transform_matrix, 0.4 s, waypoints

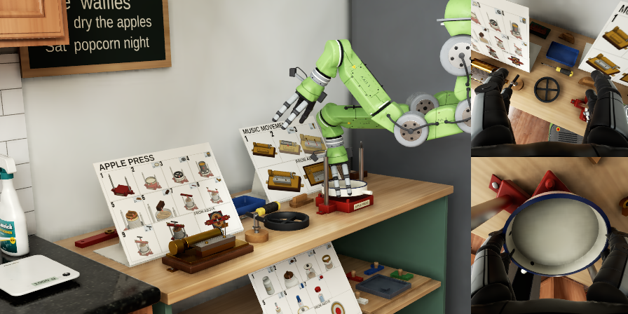R 503 34 66, -15 -5 -99, 42 -91 -2, 126, tips 19 -69 147, 18 90 136, -18 92 135, -18 -71 146. L 574 286 336, 61 7 -79, 9 -100 -1, 126, tips 18 74 147, 18 -74 147, -18 -74 147, -18 74 147. Base. Camera -309 2028 592, 52 -83 -19, -85 -52 -4
right matrix: 0.893 0.424 -0.154 0.503 0.421 -0.905 -0.050 0.034 -0.160 -0.020 -0.987 0.066; gripper: 0.126; thumb: 0.019 -0.069 0.147; index: 0.018 0.090 0.136; middle: -0.018 0.092 0.135; ring: -0.018 -0.071 0.146
left matrix: 0.783 0.092 0.615 0.574 0.063 -0.996 0.068 0.286 0.618 -0.015 -0.786 0.336; gripper: 0.126; thumb: 0.018 0.074 0.147; index: 0.018 -0.074 0.147; middle: -0.018 -0.074 0.147; ring: -0.018 0.074 0.147
base: 0.000 0.000 0.000

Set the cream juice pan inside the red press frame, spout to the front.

right matrix: 0.891 0.427 -0.154 0.503 0.425 -0.904 -0.048 0.033 -0.160 -0.023 -0.987 0.055; thumb: 0.018 -0.034 0.150; index: 0.019 0.042 0.150; middle: -0.017 0.042 0.150; ring: -0.017 -0.004 0.144
left matrix: 0.783 0.092 0.615 0.574 0.063 -0.996 0.069 0.286 0.618 -0.015 -0.786 0.336; thumb: 0.018 0.075 0.147
